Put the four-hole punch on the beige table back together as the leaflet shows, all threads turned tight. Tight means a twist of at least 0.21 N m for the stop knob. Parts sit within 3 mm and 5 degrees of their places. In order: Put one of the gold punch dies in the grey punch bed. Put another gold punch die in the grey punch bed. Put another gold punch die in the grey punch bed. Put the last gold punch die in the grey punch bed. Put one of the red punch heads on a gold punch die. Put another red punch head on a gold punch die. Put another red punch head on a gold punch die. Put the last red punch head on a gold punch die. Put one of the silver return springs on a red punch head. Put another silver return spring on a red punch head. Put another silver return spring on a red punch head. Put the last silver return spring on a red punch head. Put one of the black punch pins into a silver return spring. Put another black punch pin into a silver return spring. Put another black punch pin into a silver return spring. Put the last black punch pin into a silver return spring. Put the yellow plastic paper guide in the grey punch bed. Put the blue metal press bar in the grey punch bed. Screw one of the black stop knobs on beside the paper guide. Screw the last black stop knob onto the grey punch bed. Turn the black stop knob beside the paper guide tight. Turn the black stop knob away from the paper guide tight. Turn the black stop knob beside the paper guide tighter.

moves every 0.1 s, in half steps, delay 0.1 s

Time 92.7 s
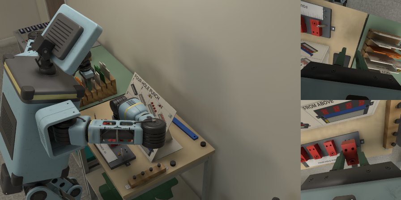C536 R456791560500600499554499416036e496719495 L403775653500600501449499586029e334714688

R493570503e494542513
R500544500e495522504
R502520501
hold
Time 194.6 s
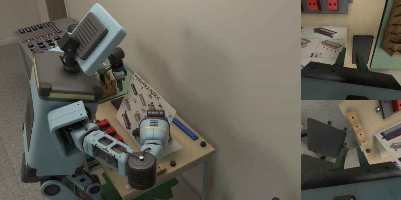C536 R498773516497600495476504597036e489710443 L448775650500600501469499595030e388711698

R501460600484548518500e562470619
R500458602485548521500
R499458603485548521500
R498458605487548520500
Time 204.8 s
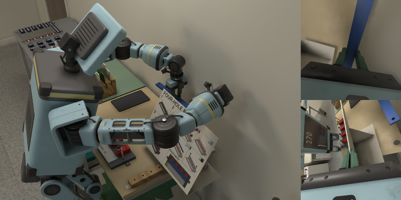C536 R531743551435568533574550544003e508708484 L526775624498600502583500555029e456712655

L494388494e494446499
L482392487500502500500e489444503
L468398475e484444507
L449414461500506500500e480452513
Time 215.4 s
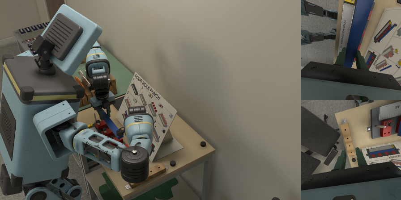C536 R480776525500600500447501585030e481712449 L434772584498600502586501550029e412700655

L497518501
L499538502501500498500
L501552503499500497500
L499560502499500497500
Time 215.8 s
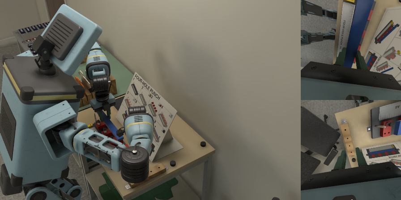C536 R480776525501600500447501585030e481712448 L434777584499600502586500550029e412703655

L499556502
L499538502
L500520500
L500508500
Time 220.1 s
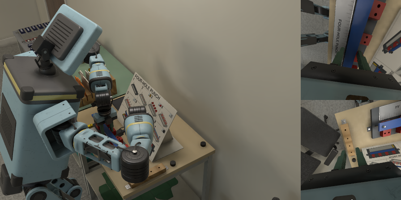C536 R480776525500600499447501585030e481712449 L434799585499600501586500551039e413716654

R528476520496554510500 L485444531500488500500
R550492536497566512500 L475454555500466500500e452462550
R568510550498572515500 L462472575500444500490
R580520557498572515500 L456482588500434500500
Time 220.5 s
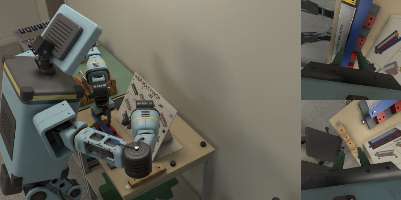C536 R485771528494600498477501597040e484710454 L432788590500600501582500558039e407709661

R585522560500572514500e529504559 L454484596500432500500
R588522562504572512500 L453482598501434498500e388486569
R590520563507572511500 L451480597501434498500e381484558
R590520563508572510500 L454478596500436500500e376488547
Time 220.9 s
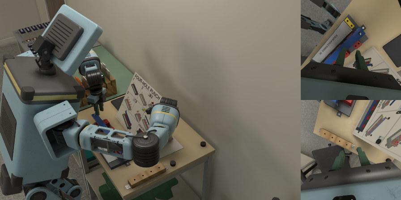C536 R505776542482598505538502593040e491711466 L421784612501600500539499592029e386707678

R590526563510572511500 L451484597499436502500e370498539
R592522565511572509500 L453482598500434500500e368500526
R596520565513572506500 L454480596502434501500
R594524564514572504500 L455484590502440501500
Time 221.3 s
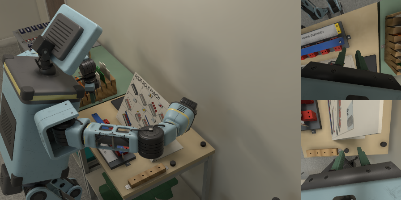C536 R522780554480596519576503565040e495715479 L412780631501600500497500600029e358705687

R596522562515572502500 L462484580500448500500
R592520557514574500500 L473488558500462500500
R583522552514572500500 L482494536502476501500
R571536545511556497500 L492498516502488501500
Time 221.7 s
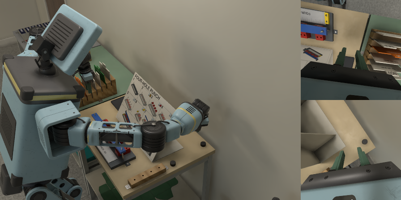C536 R544786569495593537600502509040e496720492 L403776650501600501454500589029e336708687

R559552534508538495500
R540572523505520496500
R521580511
R507566504
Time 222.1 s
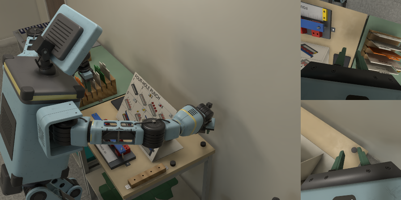C536 R556794576508590542598502479040e495728505 L402776652501600501449499586029e334708686

R502540501
R502518501
R500508500
L500500500
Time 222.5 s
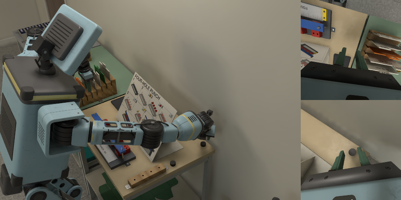C536 R558806577509590543598501478040e493735510 L402776652501600502449499586029e334708686

hold
hold
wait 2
R499508497500502500500
R501518494
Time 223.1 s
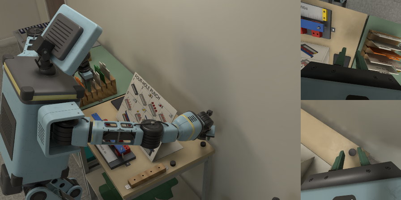C536 R558807577509590543598501478040e493735510 L402776652501600502449499586029e334708686

R501532494
R500538496501500498500
R500536496
R501524498
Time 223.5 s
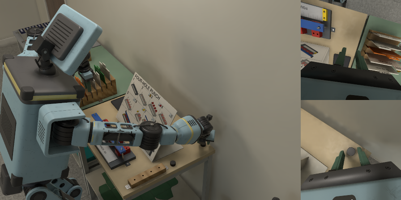C536 R558814575510590543597500478040e492738512 L402776652501600501449499586029e334708686

R498512499
R500504500
hold
hold
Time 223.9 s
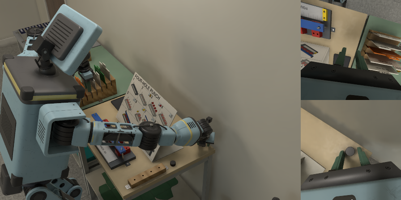C536 R558816575510590543597500478040e491740514 L402776652501600502449499586029e334708686

hold
R500498500500500500460
hold
hold
hold
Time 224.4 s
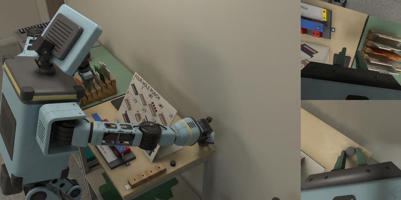C536 R558816575510590543597500478027e491740514 L402776652501600502449499586029e334708686

hold
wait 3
R500488500e506484490
R500470500
R501442498
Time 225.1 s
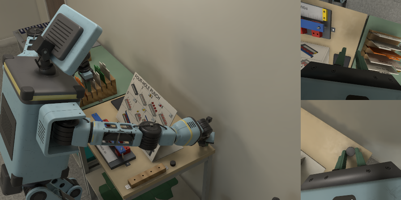C536 R558815576510590543597500478026e491739513 L402776652501600501449499586029e334708686

R500420500
R500400500
R497394501
R492390502
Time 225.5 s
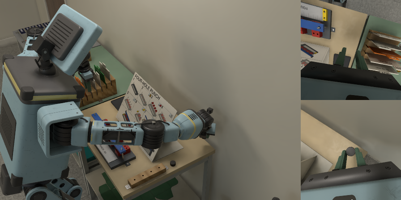C536 R558799575510590543597500477026e495729505 L402776652501600501449499586029e334708686

R482394505500496500500e507438469
R471404508500480500500e506446480
R460418511499462502500e501462494
R450434511499442502500e500478507
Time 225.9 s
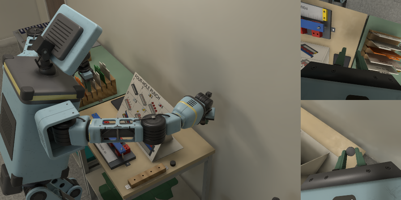C536 R555776576508590544599499483026e497716498 L402776652501600501449499586029e334708686

R444438514502428501500e498482518
R435448514500424500500e501484529
R428448516500422500500e498482534
R427448515499422502500e495480542
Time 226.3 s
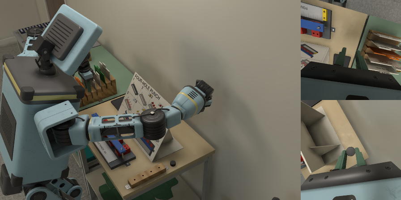C536 R545764579489590543597500525026e497712501 L402776652501600502449499586029e334708686

R428448514499422502500e494478548
R429448512500422500500e493476550
R430450510500422500500
R433460510500422500500
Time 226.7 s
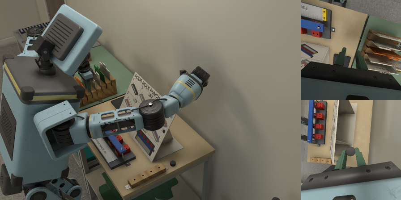C536 R527751582465590527561500579026e495707510 L402776652501600502449499586029e334708686

R435470509500422500500
R433478510500422500500
R429486512500422500500e486486545
R423498513499422502500e484484540
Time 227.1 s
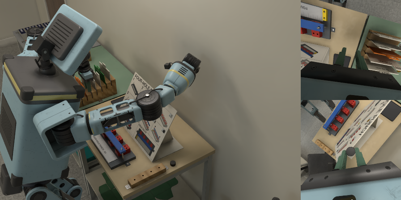C536 R513744584455589503508500600026e493704520 L402776652501600501449499586029e334708686

R420506514498422499500e483474534
R434512511500422500500e479466537
R450512509500424500500e475462536
R453520508500426500500e477468537
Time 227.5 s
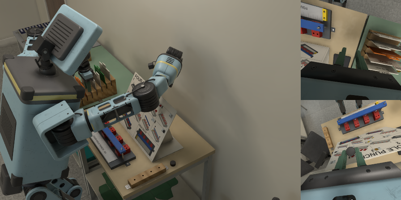C536 R497744587461589477451501587026e489698528 L402776652501600502449499586029e334708686

R449524510500424500500e476472535
R445524513500422500500e474474533
R444524514500422500500e477486533
R443526516500422500500e480496532
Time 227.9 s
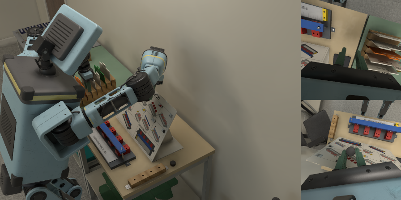C536 R486749590479589460411500546026e484692536 L402776652501600502449499586029e334708686

R443526519500422500500e480498528
R443526519500424500500e479498529
R445524520500424500500e480496525
R442526521500422500500e478496528
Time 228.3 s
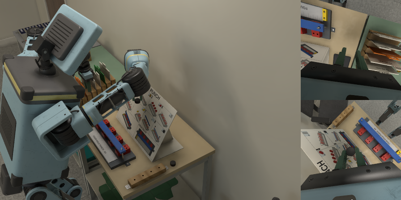C536 R476754593502589454400500497026e479691543 L402776652501600501449499586029e334708686

R441526522500422500500e476498530
R442524525500422500500e479502527
R442526525500424500500e480504525
R442528525500424500500e478500524
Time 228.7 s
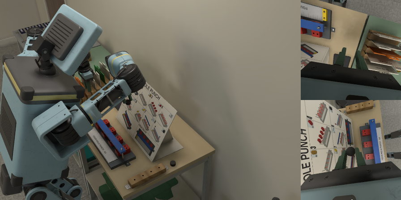C536 R462760598529589465423500436026e475691549 L402776652501600502449499586029e334708686

R439526526499422502500e479500522
R439526526499422502500e480502521
R436528526502424501500e486514519
R435526528502424501500e487514518
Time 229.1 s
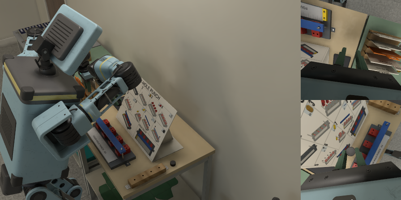C536 R449766604543589486472499404026e470692554 L402776652501600501449499586029e334708686

R435526528500424500500e487514518
R435524528500424500500e485510517
R432526526500422500500e487506513
R432526526502422501500
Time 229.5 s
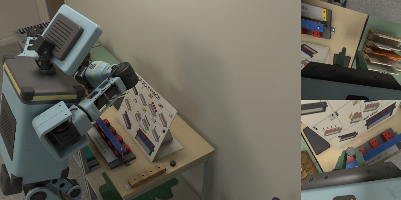C536 R436771609544589509521499402026e467694558 L402776652501600501449499586029e334708686

R432526526502422501500
R438522523500422500500
R449522518500426500500
R459540512499452502500
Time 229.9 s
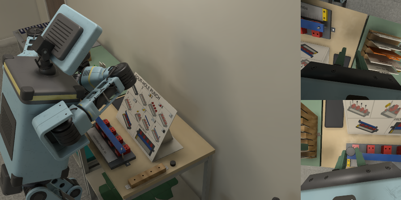C536 R420777616529589535577500436026e465696560 L402776652501600501449499586029e334708686

R468558510499478502500e498562515
R480548506500492500500e497560512
R493530503
R500514500
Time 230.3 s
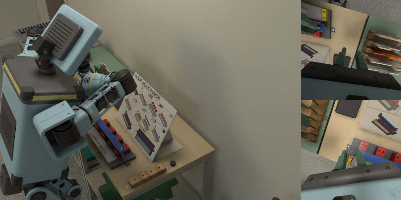C536 R413787618520590540590500456026e464706562 L402776652501600501449499586029e334708686

R501512498
hold
hold
R500500500
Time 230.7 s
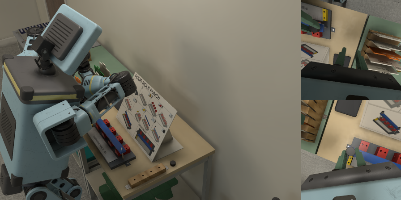C536 R413789618520589540590500456026e464708563 L402776652501600501449499586029e334708686

hold
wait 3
R499502502e503510499
R498504503501500498500e502520501
R501506503e503524499
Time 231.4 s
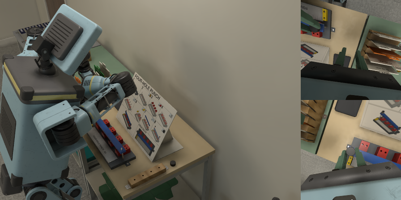C536 R413790618520589540590500456026e464708563 L402776652501600501449499586029e334708686

R502506501e504522498
R501504503e504514498
R498504503
R497504501
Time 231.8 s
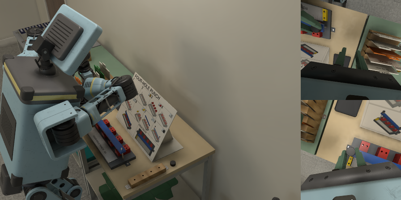C536 R413790619520589541590500456026e465713562 L402776652501600502449499586029e334708686

R496504500
R497504498
hold
R499502497
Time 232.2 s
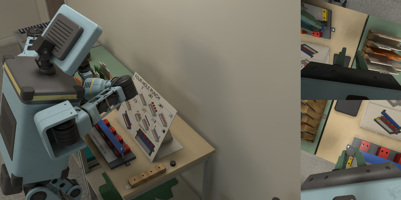C536 R412791618521589541590499456026e465713563 L402776652501600501449499586029e334708686

R502502497
hold
R503502499
R502504501
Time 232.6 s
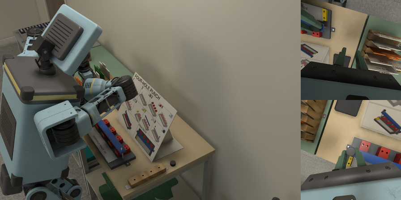C536 R413791618520589541590500456026e465713562 L402776652501600501449499586029e334708686

R500506500
R500508500
R500508500
R500506500
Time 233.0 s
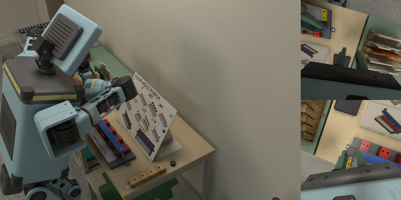C536 R413792618520589541590500456027e465714563 L402776652501600502449499586029e334708686

R500508500
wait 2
R500508500499500502510
R500508500499500502509
R502504501500500500500
